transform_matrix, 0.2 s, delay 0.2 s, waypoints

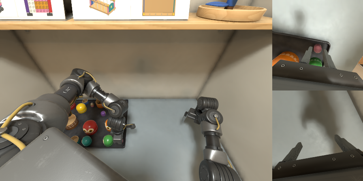R 612 -117 102, 0 0 -100, 0 -100 0, 110. L 324 264 44, 0 0 -100, -89 -45 0, 36. Base. Head 29 43. Camera 123 39 737, 64 35 -68, 48 -88 0
right matrix: 1.000 0.000 0.000 0.612 0.000 -1.000 0.001 -0.117 0.000 -0.001 -1.000 0.102; gripper: 0.110
left matrix: 0.452 -0.892 -0.002 0.324 -0.892 -0.452 0.000 0.264 -0.001 0.002 -1.000 0.044; gripper: 0.036
base: 0.000 0.000 0.000
head: 0.498 0.750

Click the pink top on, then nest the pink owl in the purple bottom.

right matrix: 1.000 0.000 0.000 0.612 0.000 -1.000 0.000 -0.117 0.000 0.000 -1.000 0.102
left matrix: 0.444 -0.896 0.002 0.324 -0.896 -0.444 0.003 0.265 -0.002 -0.003 -1.000 0.026
base: 0.000 0.000 -0.001
head: 0.495 0.751
